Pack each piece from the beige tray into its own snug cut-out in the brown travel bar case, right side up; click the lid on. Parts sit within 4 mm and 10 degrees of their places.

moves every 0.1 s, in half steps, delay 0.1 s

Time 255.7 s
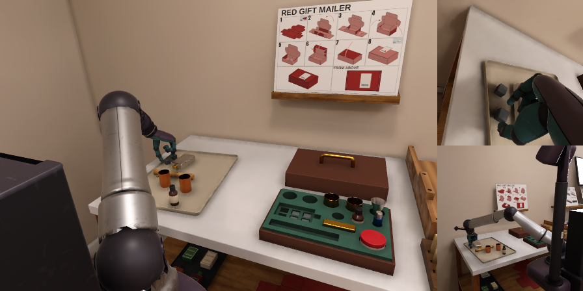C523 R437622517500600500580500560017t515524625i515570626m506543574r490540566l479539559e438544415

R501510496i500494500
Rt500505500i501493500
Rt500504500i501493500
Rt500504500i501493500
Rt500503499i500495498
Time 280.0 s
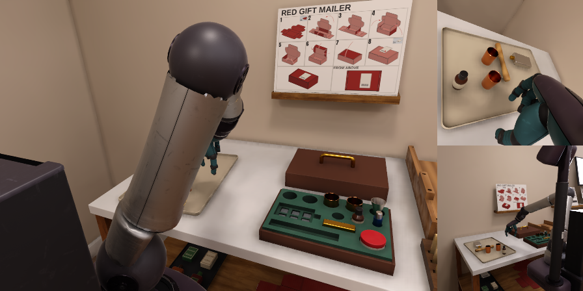C523 R480599449500600500454500589034t515513624i515581625m506543574r490540566l479539559e490509348

R381496576502536500500e420480570
R381498576502536500500e435490571
R381502576502536500500e448498576
R388510572502534500500e449504578
R399520564502532500500e445506579
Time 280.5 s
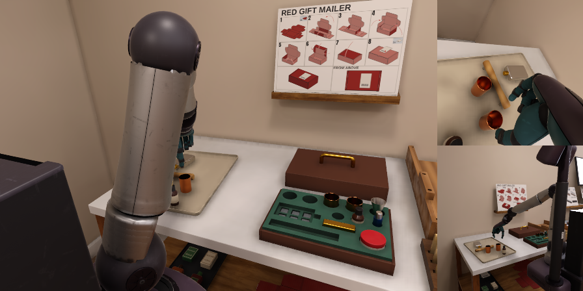C523 R456599464500600499478501597034t515513624i515581625m506543574r490540566l479539559e477507362

R421532551502526500500e443508569
R446542534502520500500e450508555
R471542516e463508540
R489534506
R498520500
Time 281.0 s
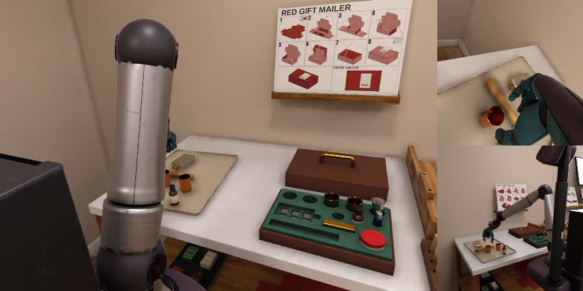C523 R443606473500600500492500600034t515513624i515581625m506543574r490540566l479539559e469508373

hold
hold
hold
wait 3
R503500495
hold
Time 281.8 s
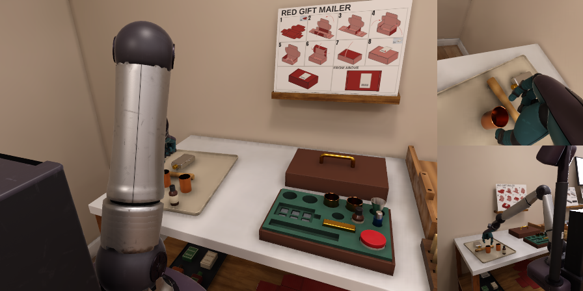C523 R443608473500600500493500600034t515513624i515581625m506543574r490540566l479539559e468509374

hold
hold
R502498498
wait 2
R502508498500502502500
R502518498
R502528498
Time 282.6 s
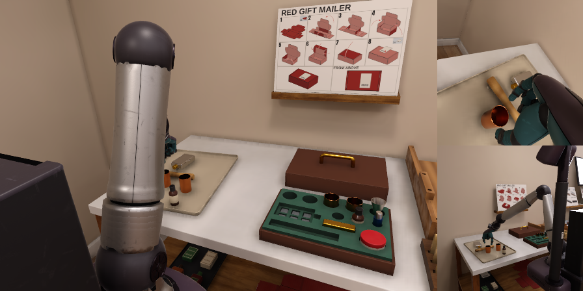C523 R443610473499600500493500600034t515513624i515581625m506543574r490540566l479539559e468509374

R502532498
R502532498
R502528498t500506500i500495500
R500520498
R502514498i500495500
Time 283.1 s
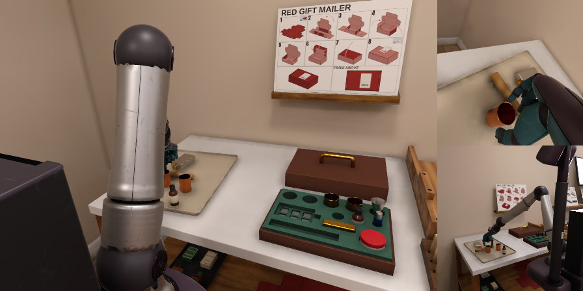C523 R443616473499600500494500600028t515517624i515577625m506543574r490540566l479539559e467510378

Rt500504500i500495500
Rt500504500i500495500
Ri500495500
Rt500504500i500495500
Rt500501500i500499500
Rt501505499i501495499m500500499r500500499
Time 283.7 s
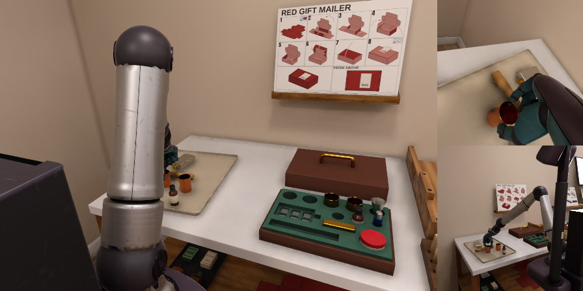C523 R443617473499600500494500600020t515522624i515571625m506543574r490540566l479539559e467510378

Rt501509498i501491498m500500497r500500497l501500498
Rt501511498i501489498
R500492498m500500497r500500497l501500497
R500478498t500511498i501488497m500500497r500500497
R503456495m500500497r500500497l501500498
R511432494500502500500m500500497r500500497l500500498
R532416485
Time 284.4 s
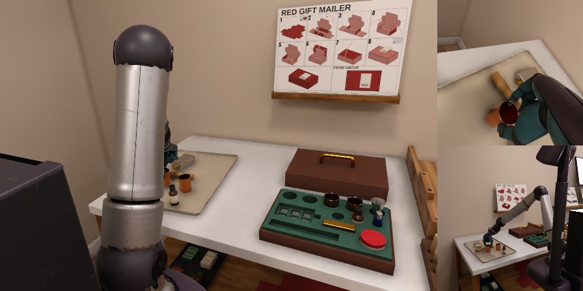C523 R443613473499600500494500600019t515522624i515570625m507543569r490540561l479539555e468509375

R556412474500504500500t501512498m500500497r500501497l500500498
R586424462500504500500
R609440453500504500500m500500497r500501498l500501498
R624460446500504500500
R631474444500506500500m500501498r499501499
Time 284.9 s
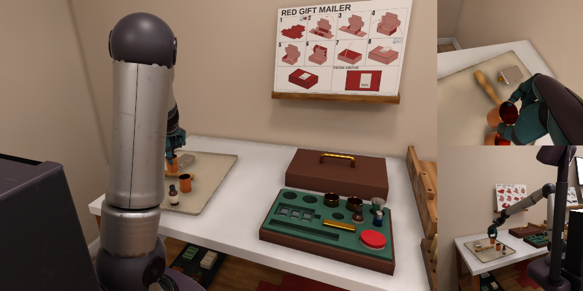C523 R457598467500600500496500600019t515522624i515570625m507543565r490541557l479540552e472505360

R635486441500506500500
R635490441500506500500m500501499r499501499l500501499
R637494441e525500454
R637494441500504500500e528502457
R637494441500506500500e533504461
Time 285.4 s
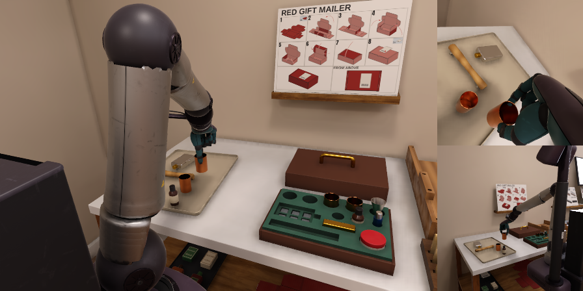C523 R484596456500600501500499600020t515522624i515570625m507545563r490542556l478541551e476504350

R637494441500506500500
R635494441500506500500
R635494441500506500500
R635494441
R635494441500506500500
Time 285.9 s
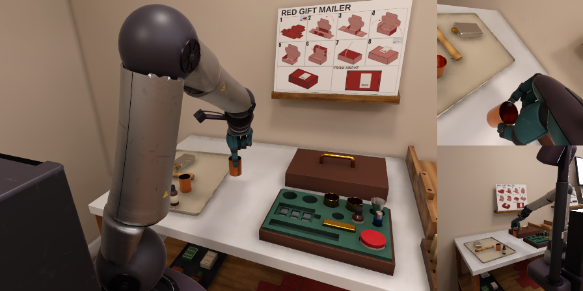C523 R511595445499600501504499600020t515522624i515570625m507545563r490542556l478541551e483506343

R637496441500506498500
R637496441500506498500
R635500441500506498500
R633504442500506500500
R626514445
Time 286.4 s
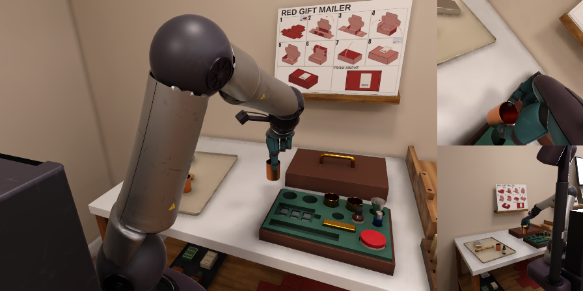C523 R538594434500600501508499600020t515522624i515570625m507545563r490542556l478541551e494511338

R612526450500504500500
R586538462
R556546474
R528544488500502498500
R511534494
